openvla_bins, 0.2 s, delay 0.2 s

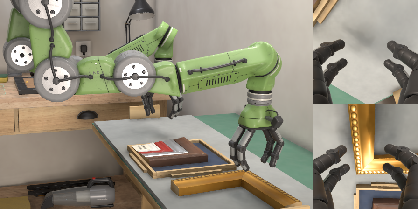R 245 142 1264, -2 97 23, -92 7 -39, 60, tips 18 -38 146, 18 38 146, -18 38 147, -18 -38 146. L 17 26 1692, -2 97 23, -90 -12 43, 67, tips 19 42 147, 18 -42 146, -18 -41 146, -18 42 147. Base. Camera 1369, 2 -97 -23

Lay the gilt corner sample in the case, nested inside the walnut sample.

131 152 132 132 127 124 115 128 131 128 128 125 128 128 126 128 128 130 128 128 128 128 128 128 128 136 128 128 128 128 128 128 128 128 128 128 128 128 128 128 128
